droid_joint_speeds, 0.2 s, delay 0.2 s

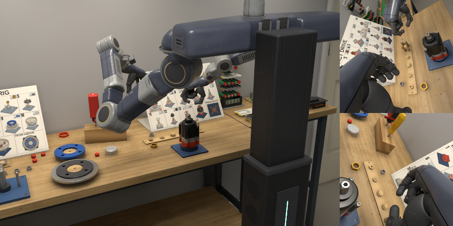R joints 38 91 -110 99 66 -31 31, 508 -50 179, 5 6 -100, 71 70 8, 8, tips 17 30 107, 18 64 107, 7 44 72, -9 40 66, -21 40 58. L joints 42 56 -40 88 74 -103 -45, 496 204 274, 1 -1 -100, -32 95 -1, 62, tips 15 -8 124, 21 -85 126, 4 -85 125, -12 -86 122, -28 -88 109. Torso joints 669. Base. Camera -891 692 743, 85 -39 -36, -42 -91 -2

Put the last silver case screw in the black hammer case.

[-0.03, -0.18, -0.16, -0.52, 0.00, 0.19, -0.07, 0.91, 0.000, 0.000, 0.000, 0.000, 0.000, 0.000, 0.000, 0.000, 0.000, 0.000, 0.000, 0.000, 0.000, -0.005, 0.004, 0.00, 0.00, 0.01, 0.00, 0.00, -0.01, 0.00, 0.35, 0.000, 0.000, 0.000, 0.000, 0.000, 0.000, 0.000, 0.000, 0.000, 0.000, 0.000, 0.000, 0.000, 0.000, 0.000, 0.000, 0.000, 0.000, 0.00]
